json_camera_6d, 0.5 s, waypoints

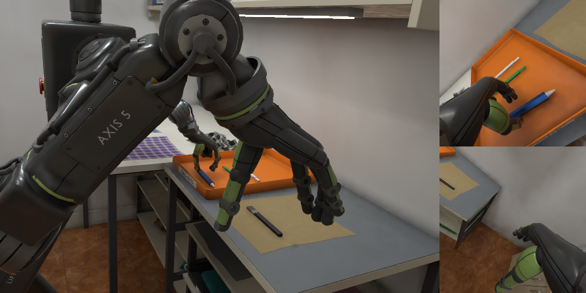R 57 76 428, -7 95 31, 91 -6 41, 96, tips 15 -12 123, 21 106 124, 4 106 125, -13 107 122, -28 104 102. L -50 73 1311, -8 95 30, -92 4 -38, 36, tips 15 -21 125, 23 -73 126, 7 -72 125, -10 -40 66, -21 -39 59. Base. Camera 1318, 7 -95 -30
{"right": {"position": [0.057, 0.076, 0.428], "rotation": [-0.409, -0.308, 0.859, 0.910, -0.062, 0.411], "gripper": 0.096, "thumb": [0.015, -0.012, 0.123], "index": [0.021, 0.106, 0.124], "middle": [0.004, 0.106, 0.125], "ring": [-0.013, 0.107, 0.122], "little": [-0.028, 0.104, 0.102]}, "left": {"position": [-0.050, 0.073, 1.311], "rotation": [0.377, 0.312, -0.872, -0.923, 0.045, -0.382], "gripper": 0.036, "thumb": [0.015, -0.021, 0.125], "index": [0.023, -0.073, 0.126], "middle": [0.007, -0.072, 0.125], "ring": [-0.010, -0.040, 0.066], "little": [-0.021, -0.039, 0.059]}, "base": [0.000, 0.000, 0.000]}

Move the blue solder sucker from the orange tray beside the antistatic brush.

{"right": {"position": [0.058, 0.076, 0.428], "rotation": [-0.409, -0.307, 0.859, 0.910, -0.062, 0.411], "gripper": 0.096, "thumb": [0.015, -0.012, 0.123], "index": [0.021, 0.106, 0.124], "middle": [0.004, 0.106, 0.125], "ring": [-0.013, 0.107, 0.122], "little": [-0.028, 0.104, 0.102]}, "left": {"position": [-0.048, 0.100, 1.318], "rotation": [0.377, 0.311, -0.873, -0.923, 0.045, -0.382], "gripper": 0.036, "thumb": [0.015, -0.021, 0.125], "index": [0.023, -0.073, 0.126], "middle": [0.007, -0.073, 0.125], "ring": [-0.010, -0.040, 0.066], "little": [-0.021, -0.040, 0.059]}, "base": [0.000, 0.000, 0.000]}
